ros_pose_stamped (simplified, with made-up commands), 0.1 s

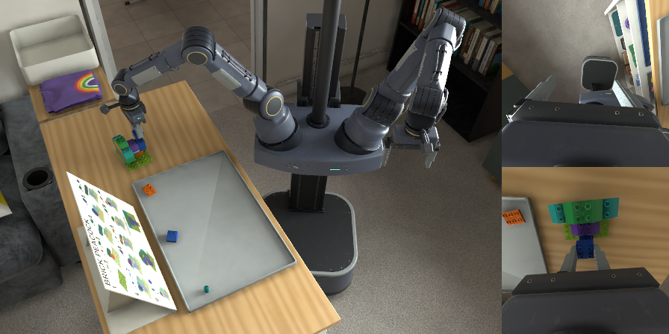R 115 -651 110, 0 1 -100, -79 -61 -1, 30. L 387 218 310, 0 0 -100, 0 -100 0, 110. Base. Camera 1352 -136 1348, -66 -6 -75, -7 100 -1
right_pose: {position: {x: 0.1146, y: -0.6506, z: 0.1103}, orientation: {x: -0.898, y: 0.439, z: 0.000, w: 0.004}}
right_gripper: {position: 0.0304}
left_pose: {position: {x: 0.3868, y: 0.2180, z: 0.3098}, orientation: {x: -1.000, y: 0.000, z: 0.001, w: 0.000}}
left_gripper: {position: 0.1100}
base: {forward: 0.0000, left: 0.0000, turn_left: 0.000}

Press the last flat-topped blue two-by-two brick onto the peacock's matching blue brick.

right_pose: {position: {x: 0.1127, y: -0.6533, z: 0.1104}, orientation: {x: -0.898, y: 0.441, z: 0.000, w: 0.002}}
right_gripper: {position: 0.0001}
left_pose: {position: {x: 0.3869, y: 0.2183, z: 0.3096}, orientation: {x: -1.000, y: 0.000, z: 0.000, w: 0.000}}
